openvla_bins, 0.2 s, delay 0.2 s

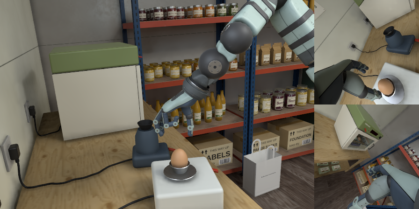R 326 -232 1094, 7 96 29, -68 -17 71, 81, tips 13 -10 103, 18 89 104, 3 90 105, -11 90 102. L 50 70 699, 7 95 29, 97 0 -24, 62, tips 13 -4 106, 20 -79 106, 5 -78 105, -8 -34 55. Camera 1349, -6 -96 -29

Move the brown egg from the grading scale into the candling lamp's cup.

128 128 128 128 128 128 255 128 128 128 128 128 128 128 128 128 128 128 128 128 129 128 128 128 128 222 128 129 128 128 128 128 128 128 128 128 128 128
